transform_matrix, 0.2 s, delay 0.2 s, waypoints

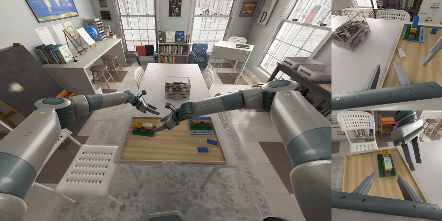R 636 -9 116, 32 57 -76, 87 -50 0, 80. L 793 5 97, 24 -64 -73, -94 -35 0, 48. Base. Camera 140 -7 711, 73 -7 -68, -9 -100 0
right matrix: 0.382 0.866 0.324 0.636 0.654 -0.501 0.567 -0.009 0.653 -0.004 -0.757 0.116; gripper: 0.080
left matrix: 0.254 -0.937 0.241 0.793 -0.680 -0.351 -0.644 0.005 0.688 0.000 -0.726 0.097; gripper: 0.048
base: 0.000 0.000 0.000

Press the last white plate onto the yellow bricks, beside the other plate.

right matrix: 0.590 0.628 0.507 0.597 0.475 -0.778 0.411 -0.089 0.653 -0.002 -0.757 0.106
left matrix: 0.247 -0.939 0.241 0.759 -0.681 -0.345 -0.645 -0.094 0.689 -0.005 -0.725 0.074; gripper: 0.036
base: 0.000 0.000 0.001
